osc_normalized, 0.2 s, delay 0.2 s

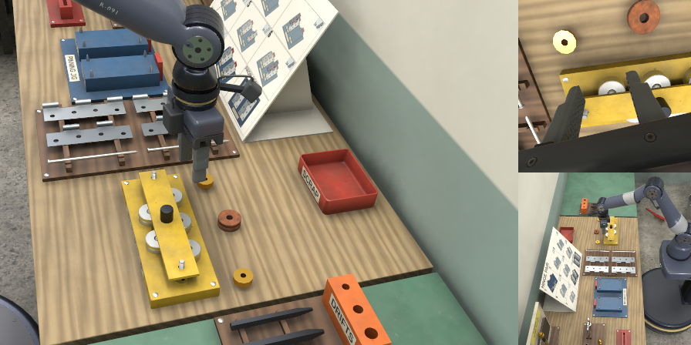R 565 -136 92, -1 -1 -100, 16 -99 0, 46. Base. Camera 367 -879 719, 30 71 -64, 95 -31 10

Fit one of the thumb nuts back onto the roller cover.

[0.042, 0.046, -0.143, -0.012, -0.003, -0.098, 0.16, 0.000, 0.000, 0.000]
